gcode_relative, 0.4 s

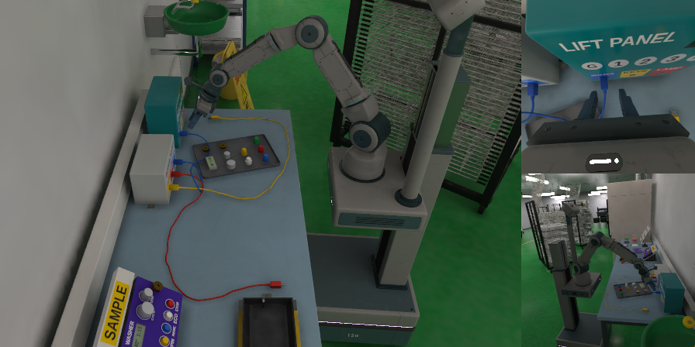R 692 -131 89, 49 4 -87, 7 -100 0, 39. Base. Camera 386 1335 1052, 2 -78 -63, -100 -5 3

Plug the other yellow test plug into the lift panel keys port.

G91 G1 X-49.3 Y-86.4 Z5.5 A-0.1 B-0.1 C-0.6 S38.8
